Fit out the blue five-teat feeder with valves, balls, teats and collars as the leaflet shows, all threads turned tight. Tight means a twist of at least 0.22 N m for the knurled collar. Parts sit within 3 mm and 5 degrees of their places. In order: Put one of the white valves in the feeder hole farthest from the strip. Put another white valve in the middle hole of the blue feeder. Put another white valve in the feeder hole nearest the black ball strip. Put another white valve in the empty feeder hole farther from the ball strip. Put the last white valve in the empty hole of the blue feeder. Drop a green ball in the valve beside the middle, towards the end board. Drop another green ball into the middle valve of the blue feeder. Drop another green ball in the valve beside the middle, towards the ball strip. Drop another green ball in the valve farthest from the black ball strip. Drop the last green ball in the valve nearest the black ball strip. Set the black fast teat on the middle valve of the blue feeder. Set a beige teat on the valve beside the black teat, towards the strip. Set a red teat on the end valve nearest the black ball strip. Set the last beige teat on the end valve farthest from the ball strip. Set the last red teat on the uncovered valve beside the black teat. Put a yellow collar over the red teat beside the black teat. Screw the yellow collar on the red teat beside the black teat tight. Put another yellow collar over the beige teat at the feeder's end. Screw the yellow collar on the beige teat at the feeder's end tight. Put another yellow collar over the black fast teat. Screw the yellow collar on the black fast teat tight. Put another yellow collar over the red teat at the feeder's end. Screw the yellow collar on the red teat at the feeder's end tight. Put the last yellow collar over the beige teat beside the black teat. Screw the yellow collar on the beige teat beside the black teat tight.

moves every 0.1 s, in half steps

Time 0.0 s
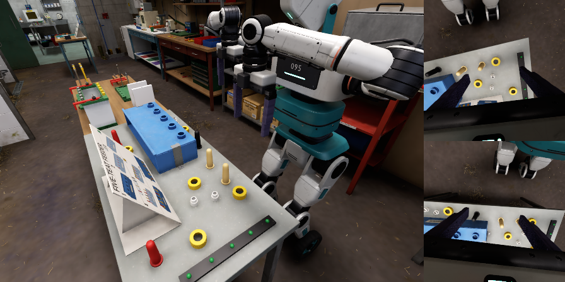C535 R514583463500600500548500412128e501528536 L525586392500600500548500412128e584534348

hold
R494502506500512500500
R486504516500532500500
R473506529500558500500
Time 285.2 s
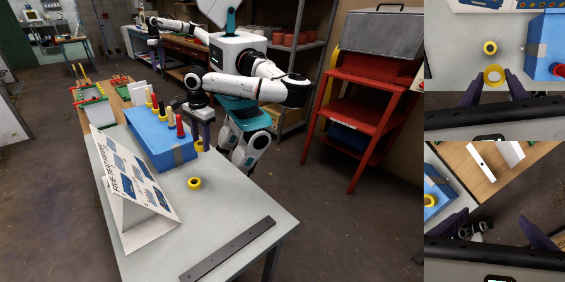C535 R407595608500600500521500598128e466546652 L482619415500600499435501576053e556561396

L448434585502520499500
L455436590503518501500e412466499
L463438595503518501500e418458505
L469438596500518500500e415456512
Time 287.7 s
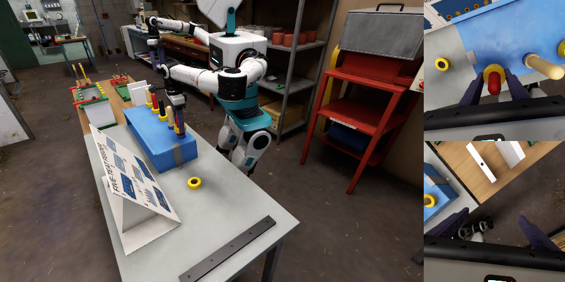C535 R407595608500600500521500598128e466546652 L457625453500600500459500591053e511556401

L500522500
L501518502
L503516501
L500510500
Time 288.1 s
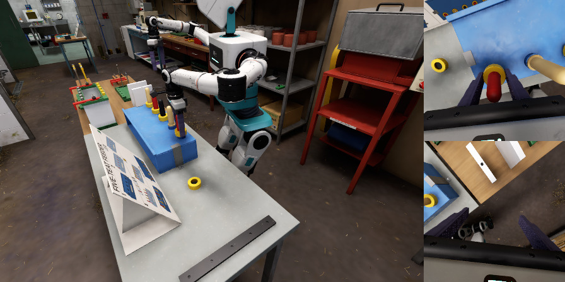C535 R407595609500600500521500598128e466546652 L457629453500600500459500591053e511557401

hold
hold
L501506497500546500500
L501506497500592500500
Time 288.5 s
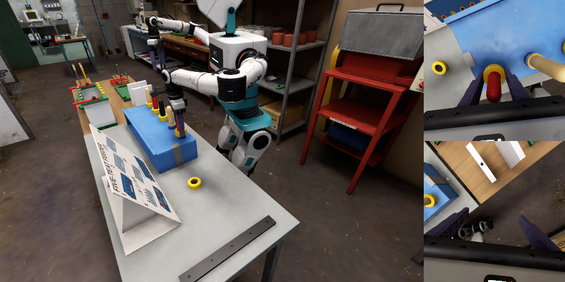C535 R407595609500600500521500598128e466546652 L457629453500600500472500596052e511557401

L501506497500608500500
L501506497500610500500
L501506497500612500500e502500499
L501506497500612500500
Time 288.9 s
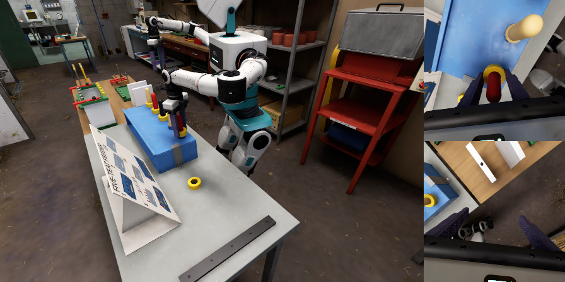C535 R407595609500600500521500598128e466546652 L457629453500600500551500586052e511558401

L501506497500610500500
L501506497500610500500
L501506497500610500500e502502499
L501506497500610500500
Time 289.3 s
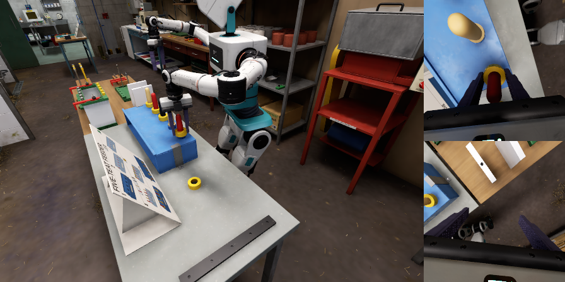C535 R407595609500600500521500598128e466545652 L457629453500600500598500521052e511558401

L501506497500610500500
L501506497500612500500e501500502
Re499504498 L501506497500612500500
L501506497500610500500
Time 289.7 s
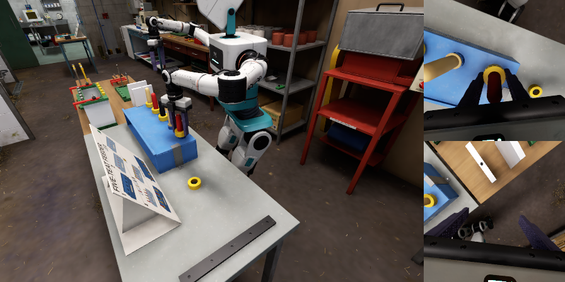C535 R407595609500600500521500598128e466546652 L457630453500600500582500442052e511558401

L501506497500610500500
L499506498500610500500
L499506498500610500500
L499506498500610500500
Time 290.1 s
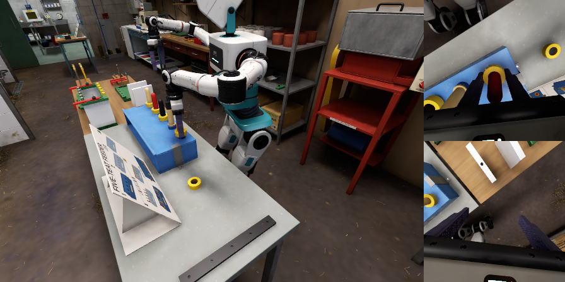C535 R407595609500600500521500598128e466546652 L457630453500600500513500401052e511558401

L499506498500610500500
L499506498500602500500
L499506498500564500500
Le502496499
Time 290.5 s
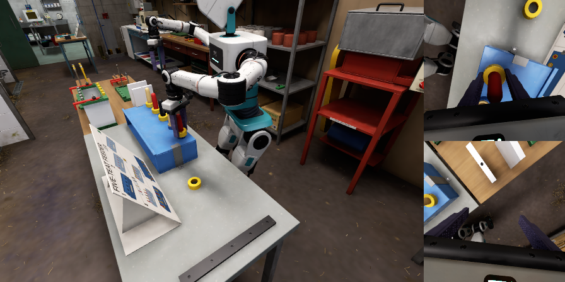C535 R407595609500600500521500598128e466546652 L457630453500600500448500415052e511559401

L499504498500504500500
hold
hold
L500500500
hold
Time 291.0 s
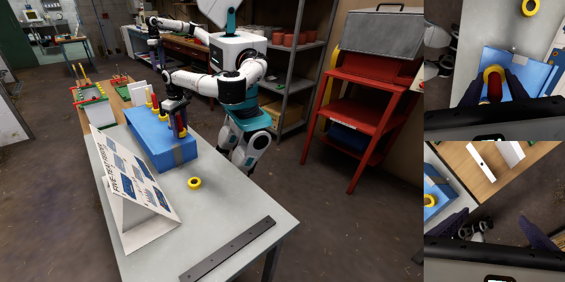C535 R407595609500600500521500598128e466546652 L457630453500600500446500416052e511559401

hold
hold
L500500500500500500512
hold
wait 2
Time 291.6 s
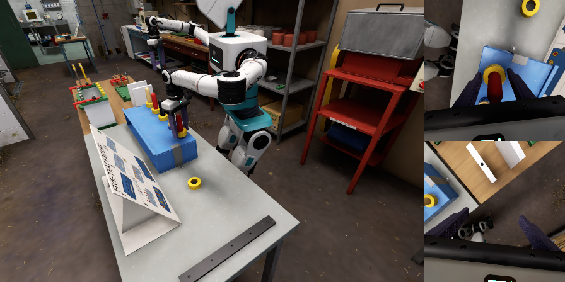C535 R407595608500600500521500598128e466546652 L457630453500600500446500416064e511559401

L500500500500496500500
L499502498500462500500
L499504498500420500500
L500504500500398500500
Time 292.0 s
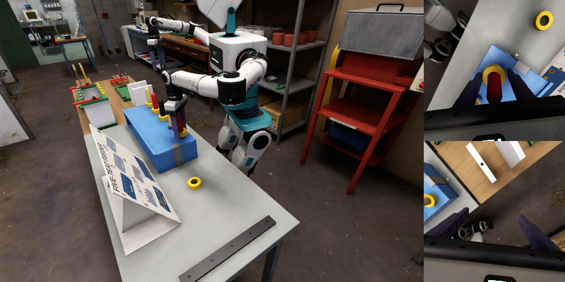C535 R407595608500600500521500598128e466546652 L457630453500600500483500402064e511559401

L500502500500394500500
L500500500500392500500e502496499
L500500500500392500500
L500500500500392500500
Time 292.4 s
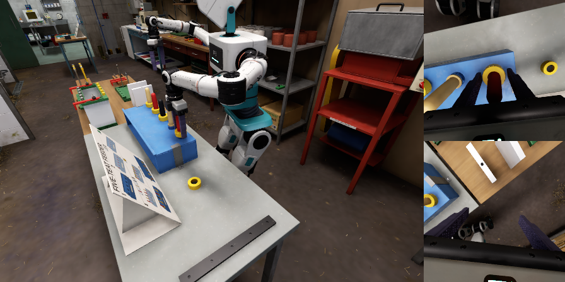C535 R407595608500600500521500598128e466545652 L457630453500600500559500420064e511559401

L500502500500392500500e502498499
L500500500500392500500
L500500500500392500500
L500500500500392500500
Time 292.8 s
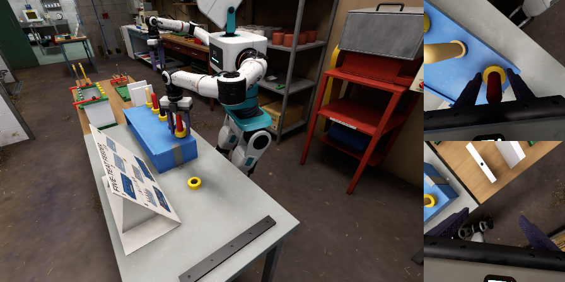C535 R407595609500600500521500598128e466545652 L457630453500600500599500488064e511559401

L500500500500392500500e502496499
L500500500500392500500
L500500500500392500500
L500500500500392500500
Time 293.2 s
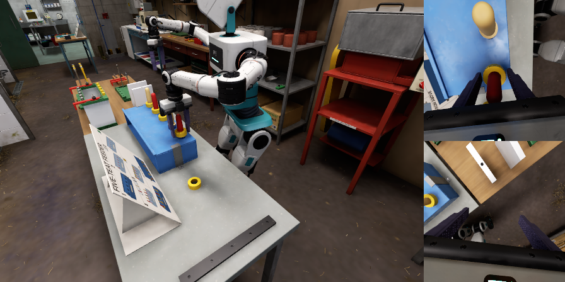C535 R407595608500600500521500598128e466545652 L457630453500600500576500564064e511559401

L500500500500392500500e502496499
L500500500500392500500
L500500500500392500500
L500500500500392500500e502498499
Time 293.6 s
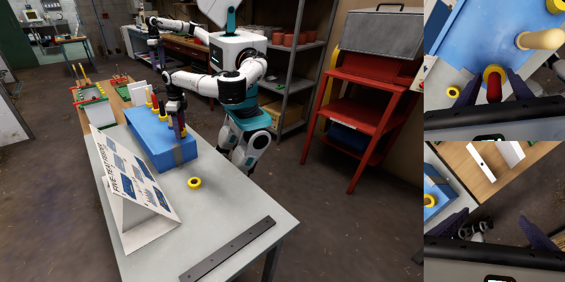C535 R407595608500600500521500598128e466545652 L457630453500600500505500600064e511559401

L500500500500392500500
L500500500500392500500
L500500500500392500500e498494504
L500500500500392500500
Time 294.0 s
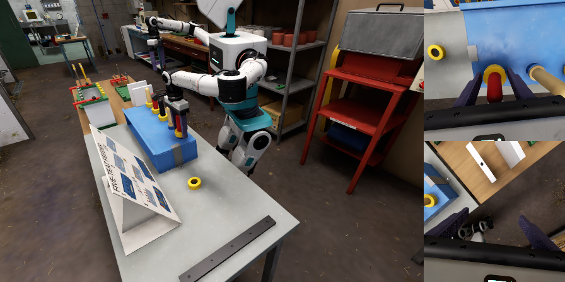C535 R407595609500600500521500598128e466546652 L457631453500600500431500572064e511558401

L500498500500392500500
L500498500500392500500
L500502500499392498500
L500500500499392498500
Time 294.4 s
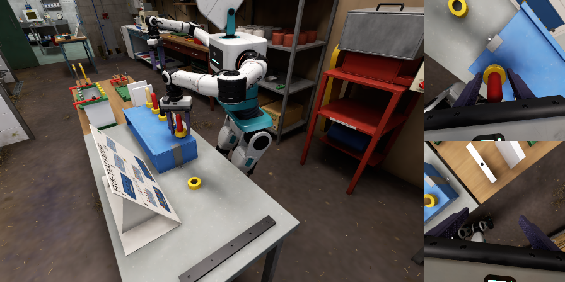C535 R407595608500600500521500598128e466546652 L457630453500600500400500499064e511558401

L500500500500396500500e498492501
L500500500500430500500
L500500500500472500500
hold
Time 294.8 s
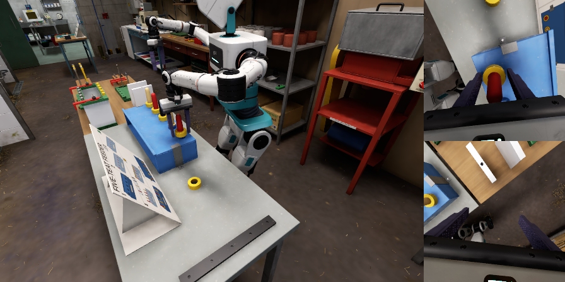C535 R407595609500600500521500598128e466546652 L457630453500600500409500458064e511557401

L500500500500500500482
hold
hold
hold
hold
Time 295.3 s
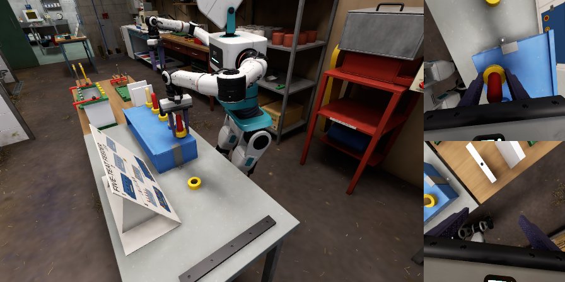C535 R407595609500600500521500598128e466546652 L457630453500600500409500458052e511557401

hold
L500500500500504500500
L500500500500536500493
L500500500500580500504
L500500500500602500500
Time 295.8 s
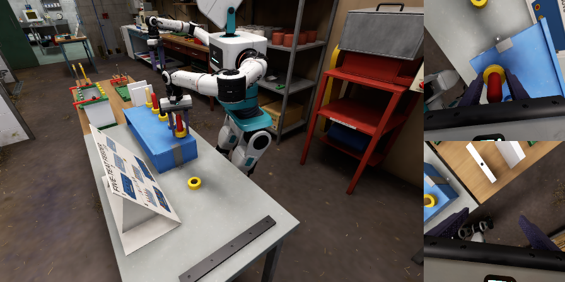C535 R407595608500600500521500598128e466546652 L457630453500600500401500487052e511557401

L500500500500606500500
L500500500500608500500e502498499
L500500500500608500500
L500500500500608500500
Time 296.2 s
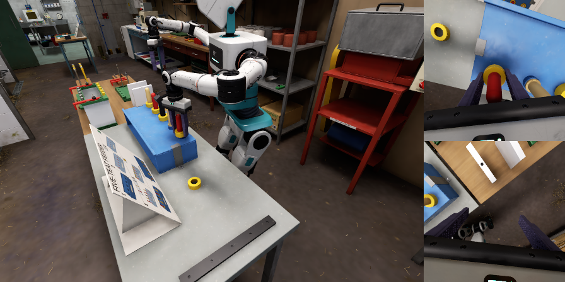C535 R407595609500600500521500598128e466546652 L457631453500600500422500562052e511558401

L502500499500608500500
L502500499500608500500e503500498
L502500499500608500500
L502500499500608500500
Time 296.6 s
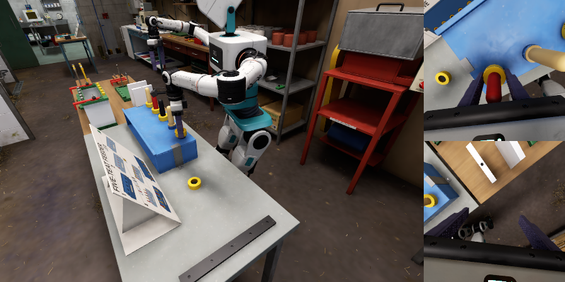C535 R407595609500600500521500598128e466545652 L457631453500600500492500600052e511558401

L502500499500608500500e502500499
L502500499500608500500
L501500497500608500500
L501500497500608500500
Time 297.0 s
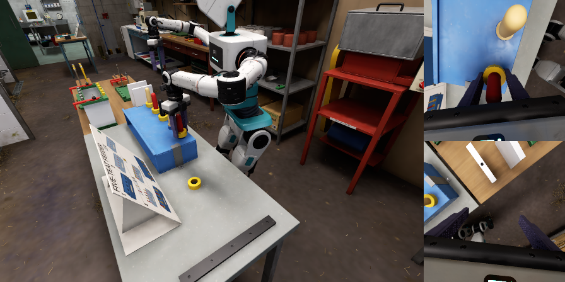C535 R407595609500600500521500598128e466545652 L457631454500600500567500574052e511559401

L501500497500608500500e499496503
L501500497500608500500
L501500497500608500500
L501500497500608500500
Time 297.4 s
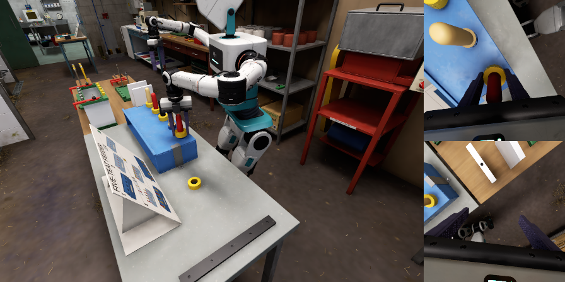C535 R407595609500600500521500598128e466547652 L457631454500600501600500502052e511559401

L500500496500608500500e498496501
L500500496498608501500
L500500496498608501500
L500500496498608501500
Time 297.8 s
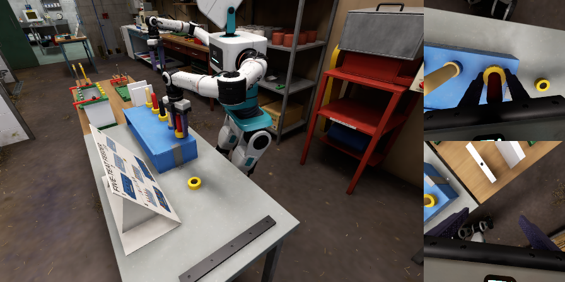C535 R407595609500600500521500598128e466546652 L457631454500600501570500428052e511559401

L498500497498608501500
L498500497498608501500e500494500
L498500497500606500500
L499500498500608500500
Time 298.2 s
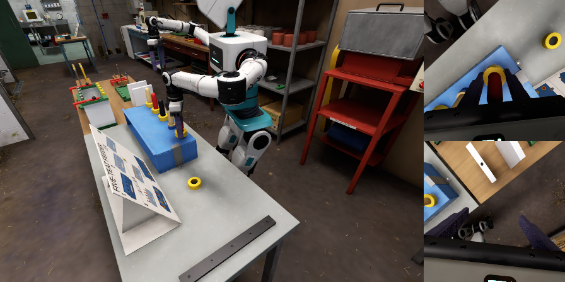C535 R407595609500600500521500598128e466546652 L457631453501600500496500400052e511559401

L499500498498606501500
L499500498499572503500
L499500498500528500500
hold
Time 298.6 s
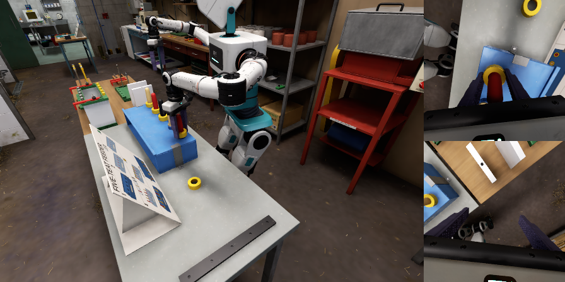C535 R407595609500600500521500598128e466546652 L457631453500600500446500416052e511560401

hold
L499500498500500500513
hold
hold
hold
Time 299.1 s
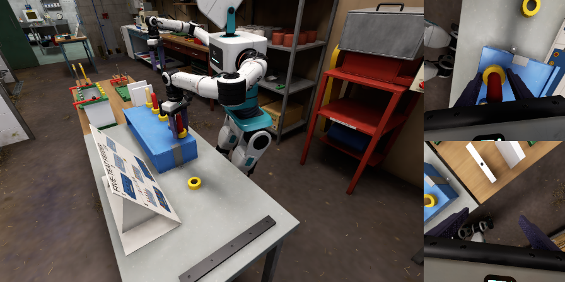C535 R407595609500600500521500598128e466546652 L457631453500600500446500416065e511560401

L500500500500496500500
L501500502500462500500
L501500502500420500500e502496499
L500500500500398500500
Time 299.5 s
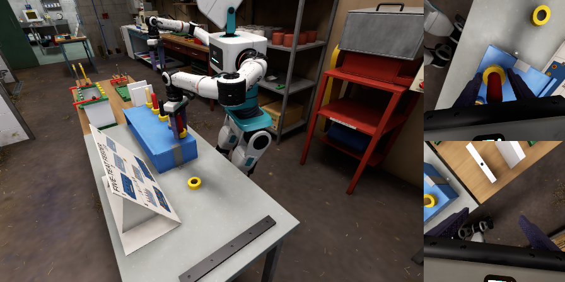C535 R407595608500600500521500598128e466546652 L457631453500600500473500404065e511559401

L500500500500394500500
L500500500500392500500
L500500500500392500500e502496499
L500500500500392500500
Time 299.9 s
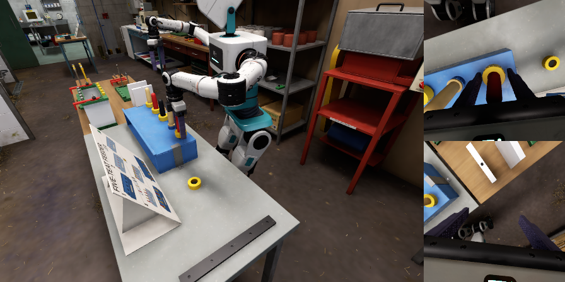C535 R407595608500600500521500598128e466546652 L457631453500600500551500414065e511559401

L500500500500392500500
L500500500500392500500
L500500500500392500500e502496499
L500500500500392500500
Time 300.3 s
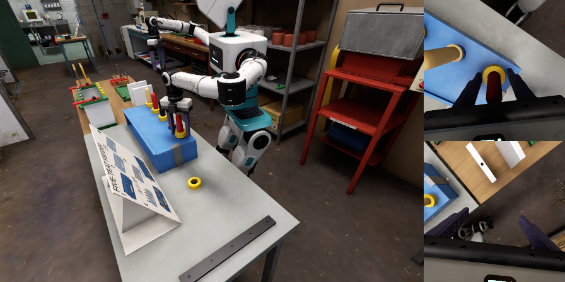C535 R407595608500600500521500598128e466546652 L457631453500600500598500479065e511559401

L500500500500392500500
L500500500500392500500e502498499
L500500500500392500500
L500500500500394500500
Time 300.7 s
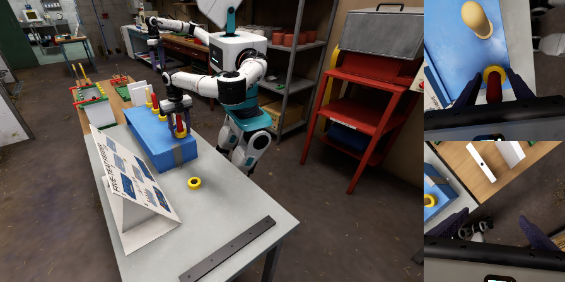C535 R407595608500600500521500598128e466546652 L457631453500600500582500557065e511559401

L500500500500394500500
L500500500500392500500e502496499
L500500500500392500500
L500500500500392500500
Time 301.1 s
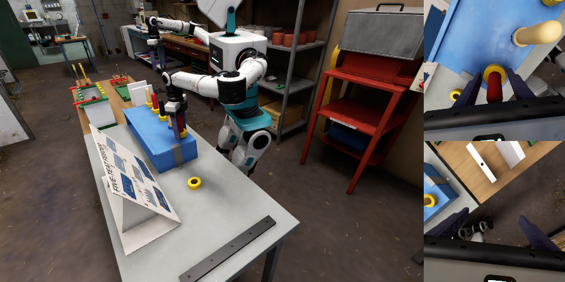C535 R407595608500600500521500598128e466545652 L457631453500600500516500599065e511559401

L500500500500392500500e500498500
L500500500500392500500
L500500500500392500500
L500500500500392500500e499496503
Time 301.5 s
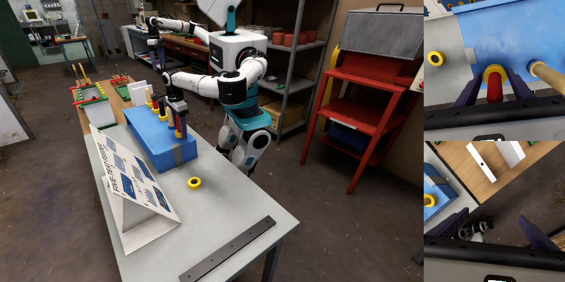C535 R407595608500600500521500598128e466545652 L457631453500600500439500579065e511559401

L500500500500392500500
L498498501500392500500
L500498500500392500500
L500502500499392498500
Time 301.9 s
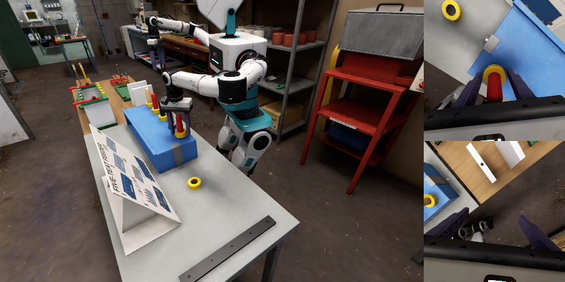C535 R407595608500600500521500598128e466546652 L457631453500600500400500510065e511558401

L500500500499396498500e497494499
L500500500500430500500
L500502500500472500500
hold
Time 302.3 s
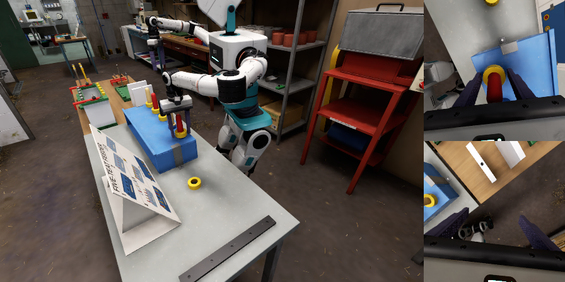C535 R407595608500600500521500598128e466545652 L457631453500600500409500459065e511558401

L500500500500500500481
hold
hold
hold
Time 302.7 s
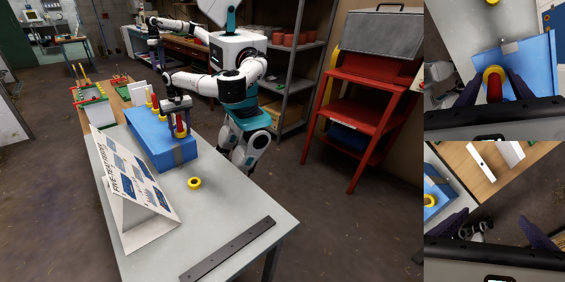C535 R407595608500600500521500598128e466545652 L457631453500600500409500459064e511558401

hold
hold
L498498501500502500500
L498500501500536500494
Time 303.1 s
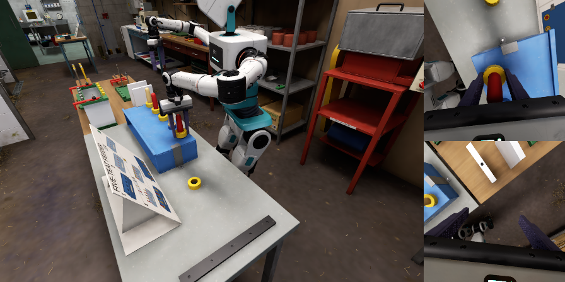C535 R407595608500600500521500598128e466545652 L457631453500600500407500462052e511558401

L498500501500580500500
L500500500500604500500
L500500500500608500500
L500500500500608500500e501496502
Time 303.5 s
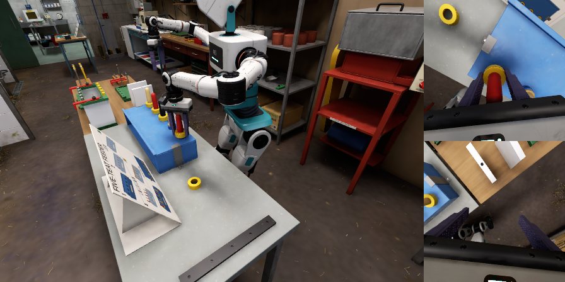C535 R407595609500600500521500598128e466545652 L457632453500600500407500536052e511559401

L500500500500608500500
L501500502500608500500
L503500501500608500500
L502500499500608500500e500496500
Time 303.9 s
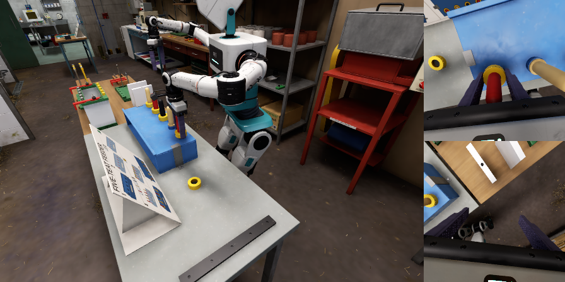C535 R407595608500600500521500598128e466546652 L457632453500600500463500593052e511559401

L502500499500608500500
L502500499500608500500
L502500499500608500500
L503500498500608500500
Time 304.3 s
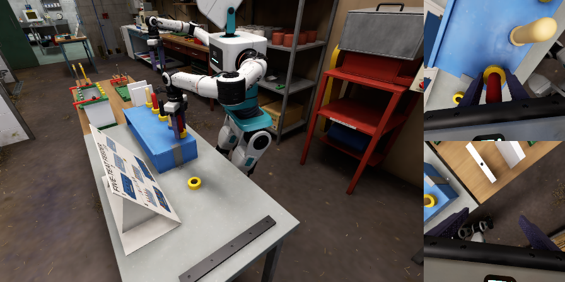C535 R407595609500600500521500598128e466546652 L457632454500600500542500591052e511559401

L503500498500608500500e503498498
L502500496500608500500
L502500496500608500500
L502500496500608500500
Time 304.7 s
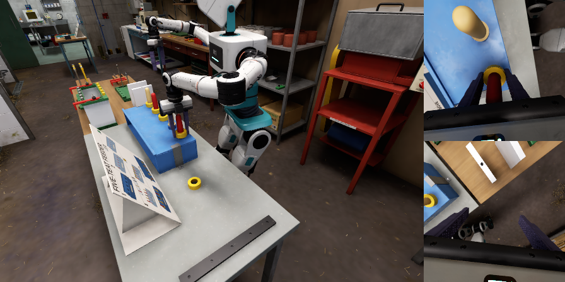C535 R407595609500600500521500598128e466545652 L457632454500600500595500531052e511559401

L502500496500608500500e501496502
L500500496500608500500
L500500496500606500500
L500500496498606501500
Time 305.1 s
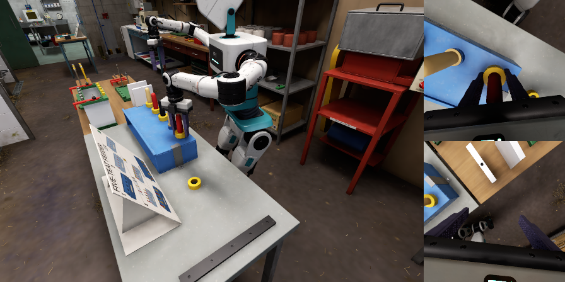C535 R407595609500600500521500598128e466546652 L457632454500600500588500453052e511559401

L500500496498608501500e498498501
L500500496500608500500
L498500497500608500500
L498500497498608501500
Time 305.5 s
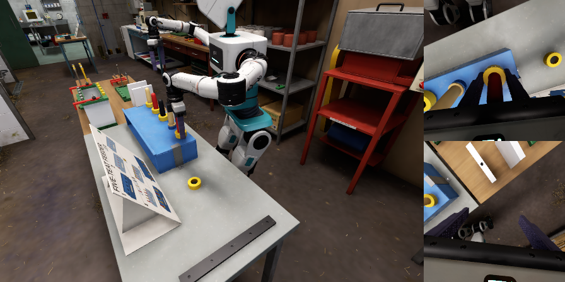C535 R407595609500600500521500598128e466546652 L457632453500600500526500403052e511560401

L498500497500608500500e500496500
L498500497500608500500
L496500498501604502500
L497500499501572502500
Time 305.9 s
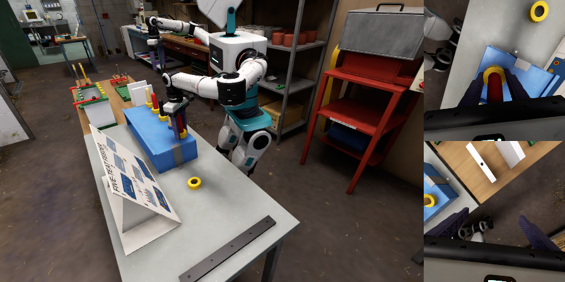C535 R407595609500600500521500598128e466546652 L457632453501600500452500413052e511560401

hold
L497498499501506502500
hold
hold
L497498499500498500513
